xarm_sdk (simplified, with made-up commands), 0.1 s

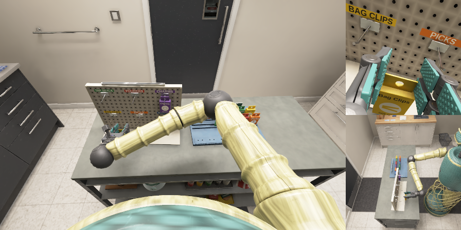R 623 283 160, 91 2 -42, 2 -100 0, 43. Base. Camera 131 2 796, 69 2 -73, 3 -100 0
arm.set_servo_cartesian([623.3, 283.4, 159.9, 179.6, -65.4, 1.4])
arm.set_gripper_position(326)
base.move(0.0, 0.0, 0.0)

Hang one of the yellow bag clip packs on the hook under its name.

arm.set_servo_cartesian([625.8, 335.4, 164.7, 179.6, -64.9, 0.9])
arm.set_gripper_position(313)
